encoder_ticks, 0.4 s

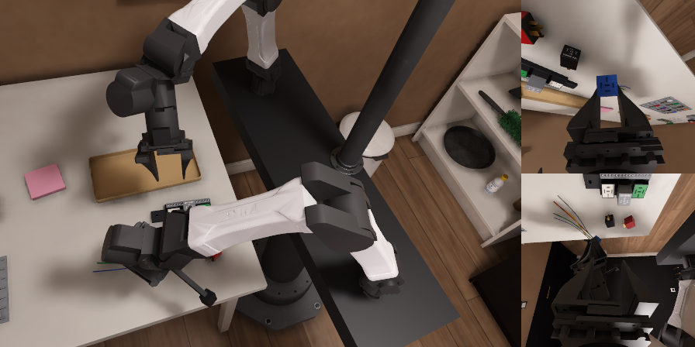R joints 31 17 88 46 62 -36, 402 -30 202, 12 62 -77, -96 26 6, 48. L joints 22 34 90 32 72 -26, 481 96 74, 25 -43 -87, 79 61 -7, 29. Camera 491 394 891, -32 -45 -84, -91 40 13
2398,2244,3047,2576,2752,1641,48,2295,2435,3075,2408,2871,1755,29

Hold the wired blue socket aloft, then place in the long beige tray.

2337,2390,2927,2559,2668,1552,48,2258,2530,2990,2400,2656,1441,19
